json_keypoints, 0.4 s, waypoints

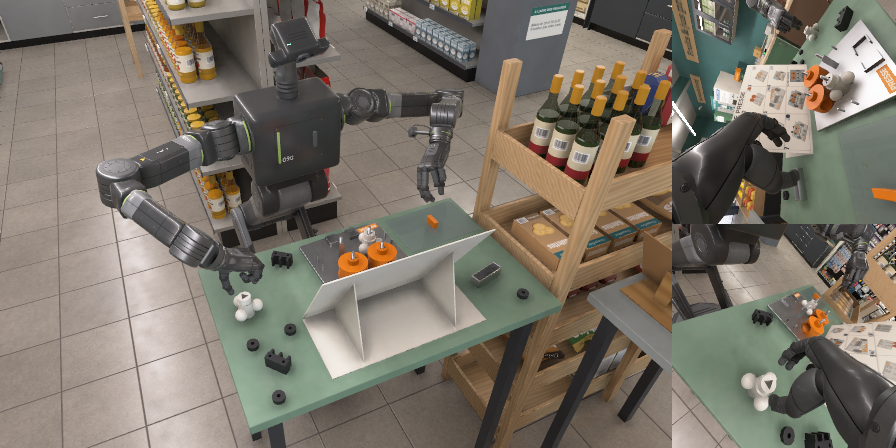R 432 -318 107, 0 0 -100, -26 97 0, 47, tips 15 16 125, 24 78 125, 7 78 126, -10 41 66, -22 39 60. L 418 257 173, 48 4 -88, -37 92 -16, 45, tips 15 -17 125, 24 -77 126, 6 -77 125, -9 -40 66, -22 -40 59. Base. Camera 1319 -508 992, -70 35 -63, 46 89 -1
{"right": {"points": [432.5, -318.1, 227.3, 440.9, -350.4, 107.3, 423.5, -285.3, 107.4], "thumb": [14.6, 15.8, 124.6], "index": [24.0, 78.0, 125.5], "middle": [6.5, 78.4, 125.8], "ring": [-10.1, 40.6, 66.3], "little": [-21.7, 39.0, 59.6]}, "left": {"points": [360.2, 251.8, 278.1, 405.8, 286.4, 167.7, 429.5, 226.7, 178.0], "thumb": [15.0, -16.9, 124.6], "index": [24.2, -76.5, 125.5], "middle": [6.0, -77.3, 125.3], "ring": [-9.5, -40.0, 65.6], "little": [-21.7, -39.6, 59.2]}, "base": [0.0, 0.0, 0.000]}

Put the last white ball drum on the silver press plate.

{"right": {"points": [432.7, -318.1, 187.3, 438.2, -340.4, 67.3, 426.2, -295.4, 67.4], "thumb": [16.2, 32.8, 122.2], "index": [23.5, 68.5, 124.5], "middle": [6.5, 68.0, 124.2], "ring": [-10.1, 40.4, 63.9], "little": [-21.2, 39.0, 57.1]}, "left": {"points": [360.2, 252.4, 277.5, 405.8, 287.0, 167.1, 429.6, 227.1, 177.4], "thumb": [15.1, -16.7, 124.6], "index": [24.2, -76.0, 125.5], "middle": [6.0, -77.4, 125.3], "ring": [-9.5, -39.9, 65.6], "little": [-21.5, -39.5, 58.6]}, "base": [0.1, -0.6, 0.001]}
